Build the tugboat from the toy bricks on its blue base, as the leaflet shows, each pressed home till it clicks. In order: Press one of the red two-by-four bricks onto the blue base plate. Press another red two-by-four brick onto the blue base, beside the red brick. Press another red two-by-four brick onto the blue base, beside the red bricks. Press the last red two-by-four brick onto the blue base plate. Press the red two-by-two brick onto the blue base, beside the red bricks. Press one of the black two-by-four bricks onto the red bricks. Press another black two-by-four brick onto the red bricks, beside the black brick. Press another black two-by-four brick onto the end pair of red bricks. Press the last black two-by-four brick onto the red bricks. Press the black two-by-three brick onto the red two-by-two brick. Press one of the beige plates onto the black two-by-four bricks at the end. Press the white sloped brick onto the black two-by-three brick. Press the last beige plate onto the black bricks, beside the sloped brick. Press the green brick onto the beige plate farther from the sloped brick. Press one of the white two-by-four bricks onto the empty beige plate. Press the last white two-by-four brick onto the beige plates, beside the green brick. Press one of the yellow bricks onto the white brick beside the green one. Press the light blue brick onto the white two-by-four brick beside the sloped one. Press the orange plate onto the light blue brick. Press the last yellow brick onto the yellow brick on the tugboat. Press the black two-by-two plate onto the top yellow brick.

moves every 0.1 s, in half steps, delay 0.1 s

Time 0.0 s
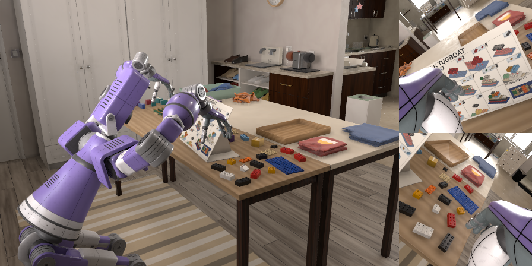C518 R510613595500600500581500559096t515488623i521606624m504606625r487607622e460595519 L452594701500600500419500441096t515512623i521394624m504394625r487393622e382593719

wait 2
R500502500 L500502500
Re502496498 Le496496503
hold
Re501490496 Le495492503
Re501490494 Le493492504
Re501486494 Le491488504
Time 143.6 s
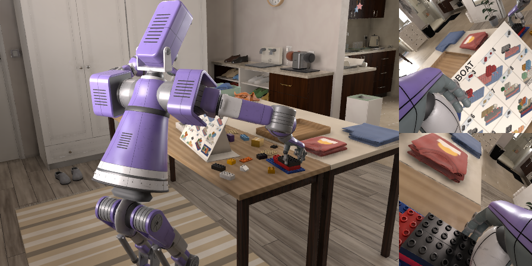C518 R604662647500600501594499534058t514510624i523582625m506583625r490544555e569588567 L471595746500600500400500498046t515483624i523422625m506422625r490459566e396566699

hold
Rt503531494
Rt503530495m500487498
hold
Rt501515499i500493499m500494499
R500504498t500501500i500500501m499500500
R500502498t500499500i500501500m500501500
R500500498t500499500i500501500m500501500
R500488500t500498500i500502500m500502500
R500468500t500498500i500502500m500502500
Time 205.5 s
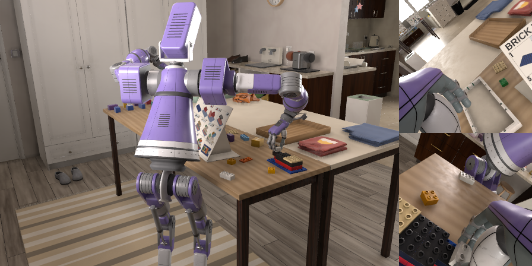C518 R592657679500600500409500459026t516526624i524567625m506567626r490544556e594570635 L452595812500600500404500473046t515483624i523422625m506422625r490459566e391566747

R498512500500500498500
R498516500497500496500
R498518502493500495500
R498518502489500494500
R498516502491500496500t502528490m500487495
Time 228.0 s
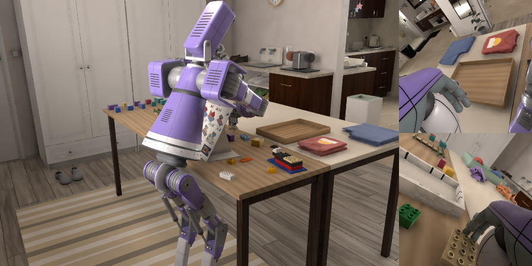C518 R548661797498597523490477597059t516515607i521590627m503589625r490541566e571605692 L552595809500600500403500525046t515483624i523422625m506422625r490459566e467566784

R536460458498516500500
R550470443498520500500e554500446
R556480435500522500500e553504438
R562488432500524500500
R561492430500524500500
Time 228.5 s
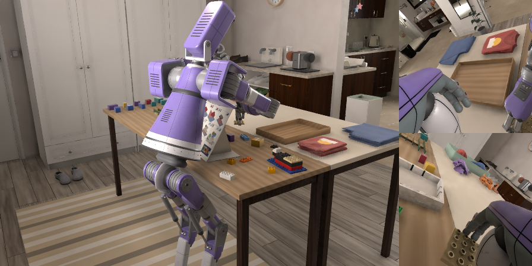C518 R559653784502597523507477597059t516515607i521590627m503589625r490541566e584606677 L552595809500600500403500525046t515483624i523422625m506422625r490459566e467566784

R561494430498522500500
R561494430498522500500
R562494432500524500500e529500435
R559494431500524500500
R561494430498524500500
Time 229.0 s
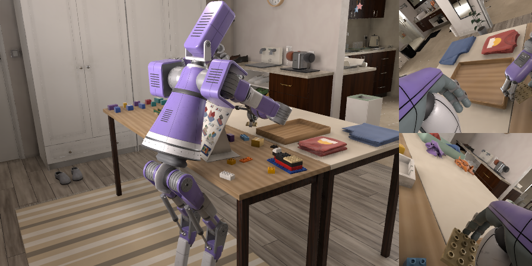C518 R576651765507597522528477593059t516515607i521590627m503589625r490541566e592608658 L552595809500600500403500525046t515483624i523422625m506422625r490459566e467566784

R562494432498522500500
R562494432500522500500
R561494430500524500500e516488438
R562494432498524500500e514482440
R562494432498524500500e510482441
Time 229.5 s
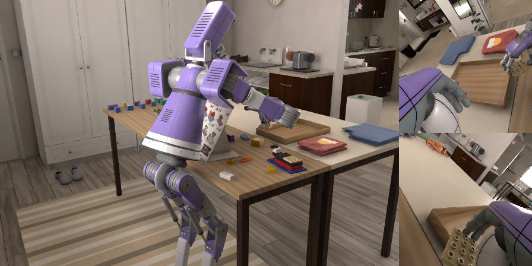C518 R593649747511597520547477585059t516515607i521590627m503589625r490541566e596606641 L552595809500600500403500525046t515483624i523422625m506422625r490459566e467566784

R560494433498524500500e508484441
R563492430500524500500e506482440
R563492430500524500500e504480440
R561492430500524498500e503480444
R560494433498522498500e501478447
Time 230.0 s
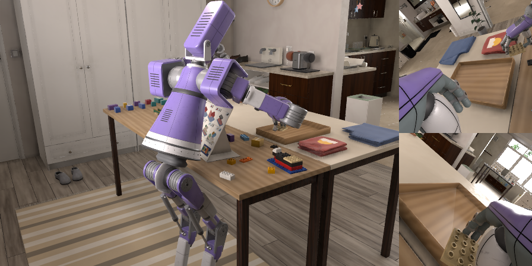C518 R609647728515597517565477573059t516515607i521590627m503589625r490541566e597601625 L552595809500600500403500525046t515483624i523422625m506422625r490459566e467566784

R562494432498522500500e500476449
R562492432500524500500e498474451
R558494433500522500500
R550492445500516500500
R543496452500512500500
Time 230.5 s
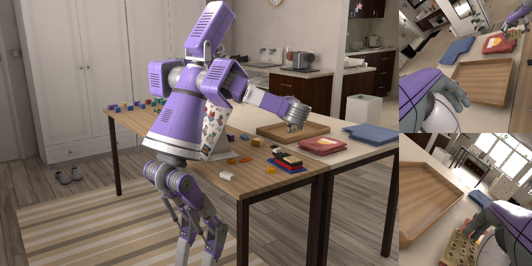C518 R625645711518597514578477558059t516515607i521590627m503589625r490541566e597594613 L552595809500600500403500525046t515483624i523422625m506422625r490459566e467566784

R533498463
R525498472500504498500
R513498485
hold
hold
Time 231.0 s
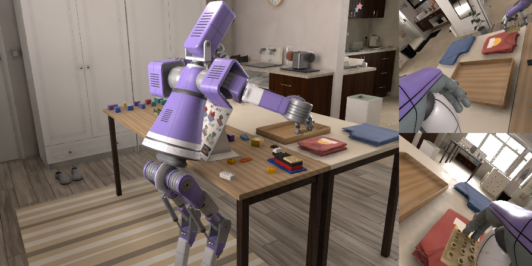C518 R632644703519597513580477555059t516515607i521590627m503589625r490541566e596592608 L552595809500600500403500525046t515483624i523422625m506422625r490459566e467566784

hold
B499502498
B497506494
B493513487
B490520479
R496498501500500500500 B487526473
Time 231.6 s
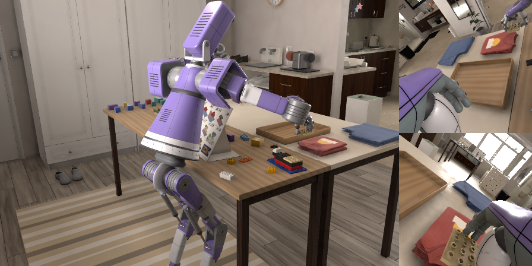C518 R629645700519597512582477553059t516515607i521590627m503589625r490541566e589592606 L552595808500600500404500528046t515483624i523422625m506422625r490459566e466566786

B485531469
B484534466
B484535464
B483535463
B484533466
